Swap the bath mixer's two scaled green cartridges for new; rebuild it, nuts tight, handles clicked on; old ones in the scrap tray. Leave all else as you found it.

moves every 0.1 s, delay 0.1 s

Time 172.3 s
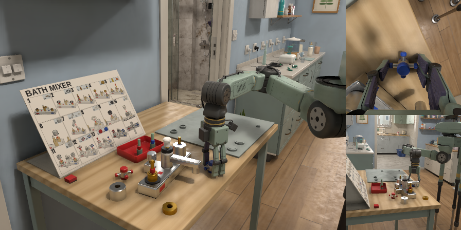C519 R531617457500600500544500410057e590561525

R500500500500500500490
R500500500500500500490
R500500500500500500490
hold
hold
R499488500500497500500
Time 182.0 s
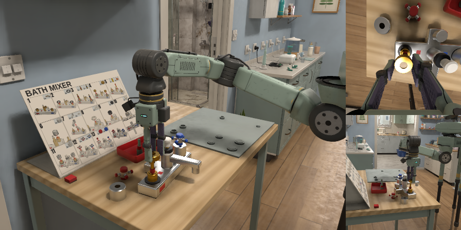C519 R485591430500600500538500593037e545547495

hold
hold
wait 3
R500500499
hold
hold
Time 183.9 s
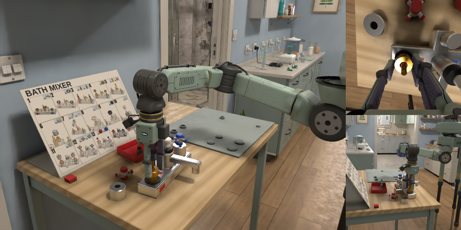C519 R485604430500600500537500593037e545553496

hold
R500501500500521500500
R500501500500543500500e501495500
R499501500500550500500e501491499
R499501500500551500500
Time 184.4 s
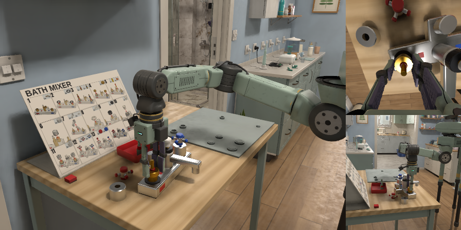C519 R485604430500600500578500563037e546551496

R499501500500551500500e502491499
R499501500500550500500
R500501500500550500500e502490499
R500501500500551500500
R500501500500550500500e503489499
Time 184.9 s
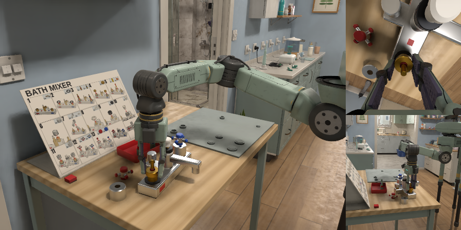C519 R485604430500600500596500472037e547546496

R500501500500551500500
R500501500500550500500e502490498
R500501500500550500500
R500501500500551500500e503488498
R500501500500550500500e501496499
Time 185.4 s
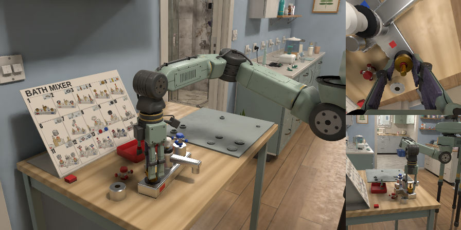C519 R485604430500600500531500405037e548540495

R500501500500551500500
R500501500500551500500
R500501500500549500500e501498500
R500501500500550500500e499506502
R500501500500551500500
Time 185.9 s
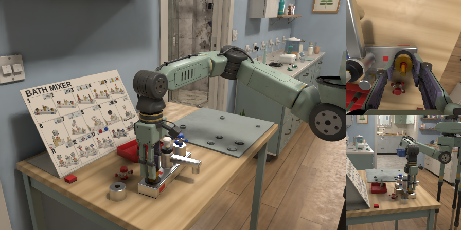C519 R485604430500600500432500426037e548540495

R500501500500550500500
R500501500500550500500e499504501
R500501500500551500500
R500501500500550500500
R500501500500547500500
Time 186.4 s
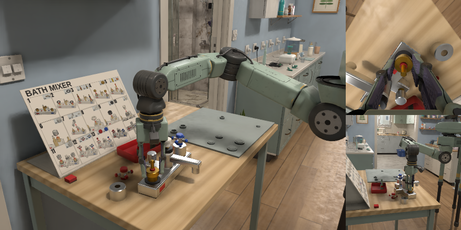C519 R485604430500600500401500512037e548540495

R500501500500529500500e502492498
R500501500500511500500
hold
hold
R500501500500498500515
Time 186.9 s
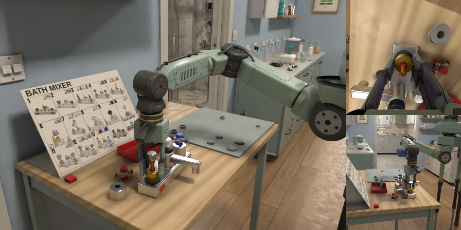C519 R485604430500600500405500530037e549538494

R500501500500495500509
R500501500500483500500
R500500500500469500500
R500500500500458500500e498509502
R500500500500452500500
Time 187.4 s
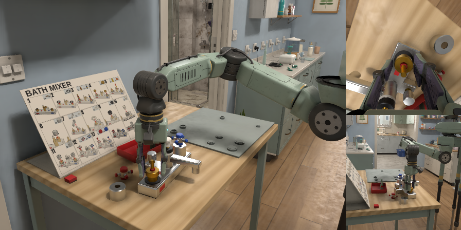C519 R485605430500600500402500478046e548541495

R500500500500450500500e498510502
R500500501500448500500
R500499500500448500500e498510502
R499500500500449500500
R499500500500449500500e498509501
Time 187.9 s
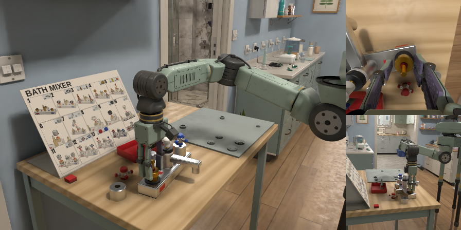C519 R485604430500600500455500411046e547547496

R500501501501449500500
R500500500500448501500e498507500
R500500499500448500500
R500500500500448500500
R499500500500449500500e498507500
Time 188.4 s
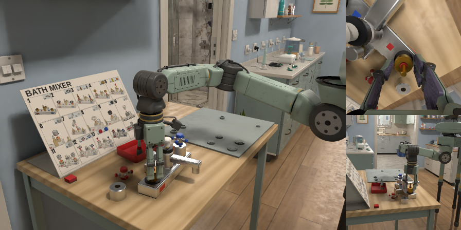C519 R485604430500600500549500413046e545553497

R499500500500449500500
R500500500500450500500e498505499
R500500500500449500500
R500499500500449501500e499505500
R500500499500449500500
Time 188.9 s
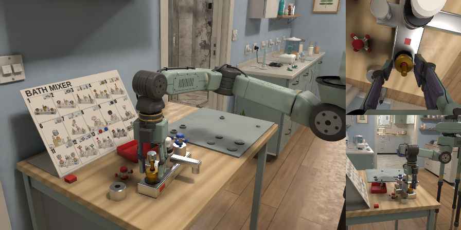C519 R484604430500600500600500503046e545556497

R500500499500449500500e498506499
R500501499500450500500
R500500500500448500500e499503499
R500500500500447500500
R501500500500448501500
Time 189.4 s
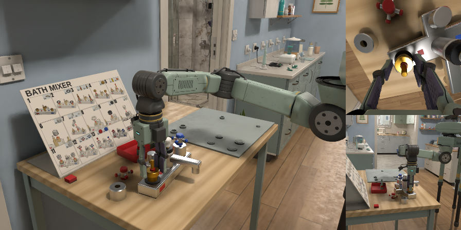C519 R484604430500600500561500579046e544559496

R501500499500450500500e499505500
R500500500501452500500
R500500500500462500500e500500500
R500500500500477500482
hold
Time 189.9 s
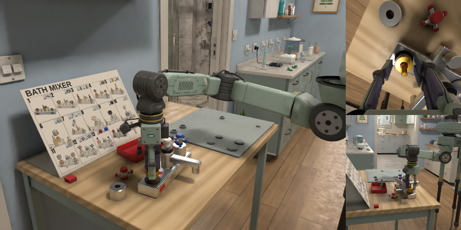C519 R485604430500600500488500599042e544560496

R500500499500502500500
R500500500500516500500
R500500500500530500500
R500500500500543500500e501497501
R500500500499549500500
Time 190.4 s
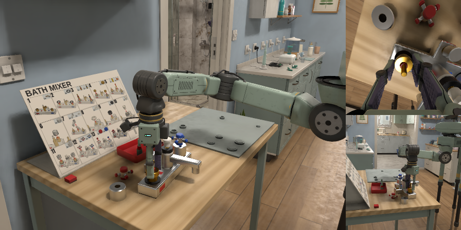C519 R485604430500600500539500592037e544560496

R500500500500552500500e502493501
R500500500500554500500
R500500500500552500500e502494501
R500500500500552500500
R500500500500553501500e502493501
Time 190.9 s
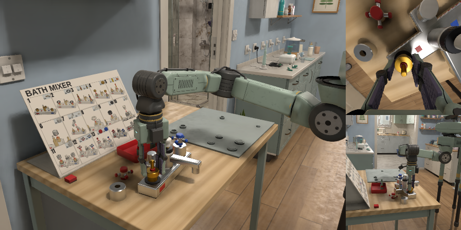C519 R485604430500600500597500526037e544557496

R500500500500553501500
R500501500500553501500e502494501
R500501500500554501500
R500501500500553501500e502494501
R500501500500553501500e502491500
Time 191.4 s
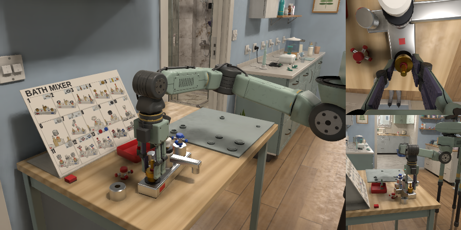C519 R485604430500600500573500431037e545553496

R500501500500552501500
R500501500500553500500e502492500
R500501500500553500500
R500501500500553500500e502490499
R500501500500553500500
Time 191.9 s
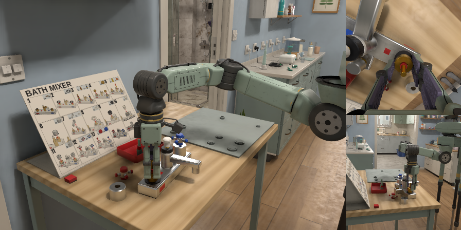C519 R485604430500600500481500402037e546549496

R500501500500552500500e502490499
R500501500500552500500
R500501500500553500500e503487498
R500501500500553500500
R500501500500553500500
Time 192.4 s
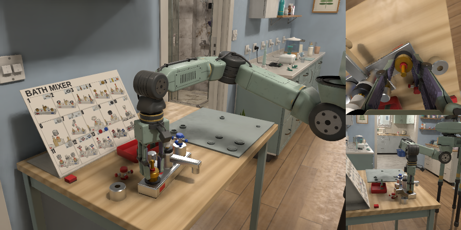C519 R485604430500600500404500473037e548543495

R500501500500554500500e502488497
R500501500500549500500
R500501500500530500500
hold
R500501500500501500500
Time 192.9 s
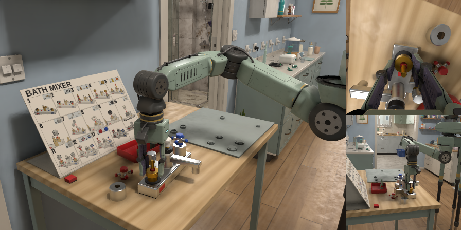C519 R485604430500600500404500529037e548539494

hold
R500501500500500500514
R500501500500498500509
R500500500500494500500
R500499500500483500500
R500500500500470500500e499504501
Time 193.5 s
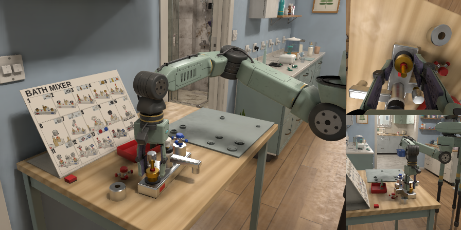C519 R485605430500600500403500523046e548540495

R500500500500459500500
R500500501500452500500
R500500501500450500500e498511502
R500500500501449500500
R500500500501449500500e497509500
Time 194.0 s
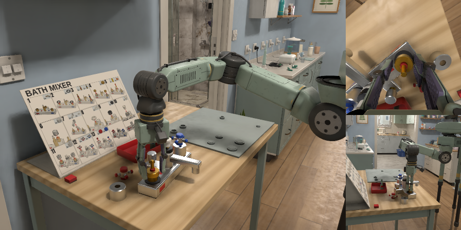C519 R485605430500600500418500442046e547545496

R499500500500449500500
R499500500500449500500e498509501
R500500500500448500500
R500500500500448500500e498507500
R500501500500449500500
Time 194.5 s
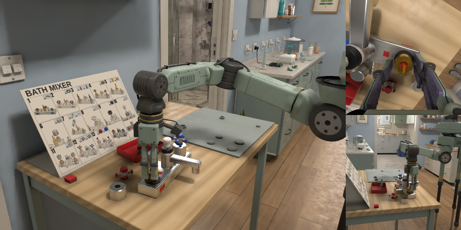C519 R485604430500600500513500401046e546550497

R499500500500450500500e498507500
R499500500500448500500
R500500500501449500500e498505499
R500501500500449500500
R500500500500449500500e499506500
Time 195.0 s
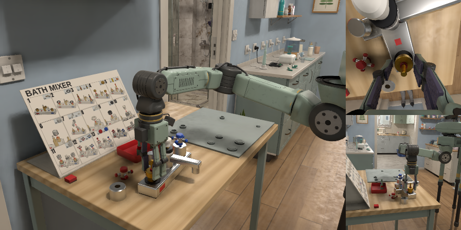C519 R484605430500600500589500454046e545555496

R500500500500448500500
R500499499500448500500e498505499
R500500499500449500500
R500500499500449501500e499506500
R500501499500449500500
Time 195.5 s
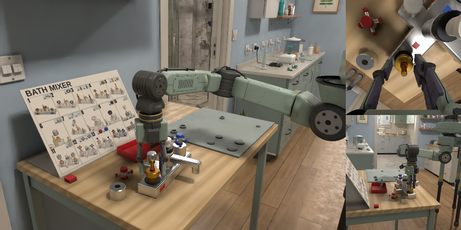C519 R484604430500600500591500541046e544558496

R500500500500449500500e499502499
R500500500500450500500
R501500500500449500500
R501500500500451500500e499505500
R500500500500463500500
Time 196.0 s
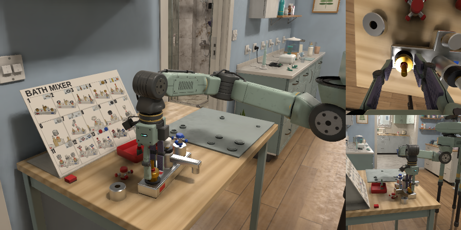C519 R485604430500600500509500600046e544561496

R500500500500477500482
hold
R500500500500501500500
R500500500500516500500e501495500
R500500499500531500500
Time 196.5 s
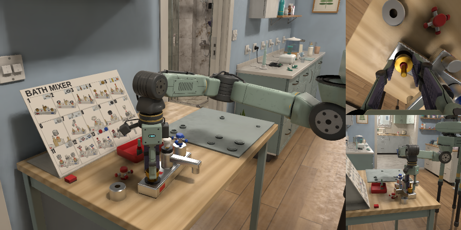C519 R485605430500600500498500600037e544561496

R500500500500543500500
R500500500500550500500e501496501
R500500500500552500500
R500500500500552500500e501493500
R500500500500551500500
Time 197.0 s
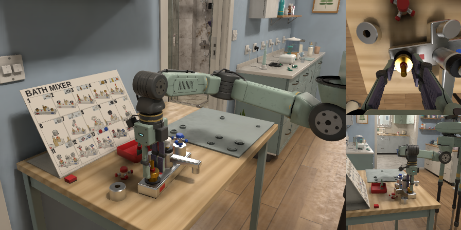C519 R485605430500600500579500562037e544558496

R499500500500553500500e501494500
R499500500500553500500
R500500500500552500500e501493500
R500500500500553500500
R500500500500554500500e501494500
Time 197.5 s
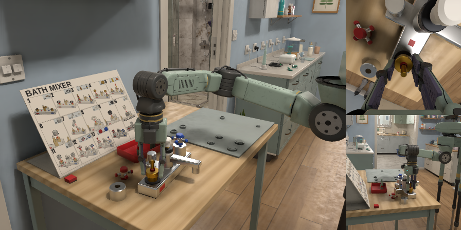C519 R485605430500600500594500466037e545555497

R500500500500552500500
R500500500500552500500e502491500
R500500500500553500500
R500500500500552500500e502492500
R500500500500552500500
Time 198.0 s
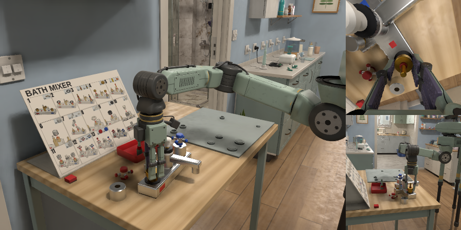C519 R485605430500600500531500405037e546551497

R500500500500553500500e502490499
R500500500500552500500
R500500500500553500500e502490499
R500500500500554500500
R500500500500552500500e502489498
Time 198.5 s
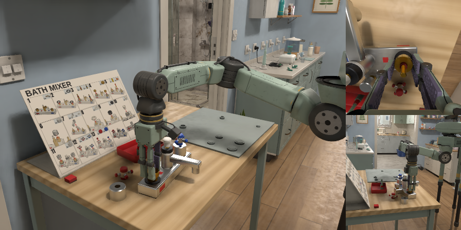C519 R485605430500600500436500423037e547546496

R500500500500552500500
R500500500500553500500e503488498
R500500500500552500500
R500500500500550500500e503488497
R500500500500531500500
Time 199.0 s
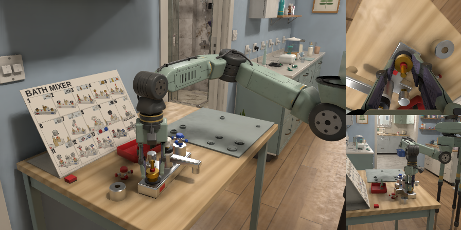C519 R485605430500600500402500521037e548540495

hold
R500500500500501500500
hold
R500500500500500500514
R500500500500499500509
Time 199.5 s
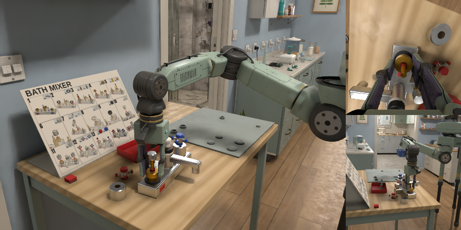C519 R485605430500600500404500529037e548539494

R500500500500495500500
R500500500500483500500
R500500500500470500500
R500500500500459500500e498508502
R500500501500452500500
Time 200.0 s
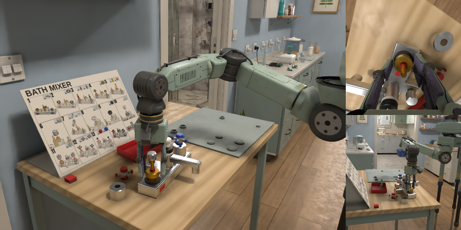C519 R485605430500600500401500488046e548543495

R500500500500449500500e498509502
R500501500500448500500
R500500500501449500500e498509501
R500500500500448500500
R499500500500450500500e498507500
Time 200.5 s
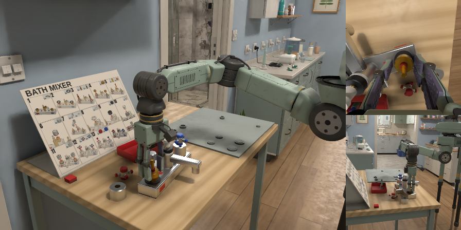C519 R485605430500600500455500411046e546548496

R499500501500448500500
R500500500500448500500
R500500500500450500500e498507500
R500500499500449500500
R500500500500448500500e498505499
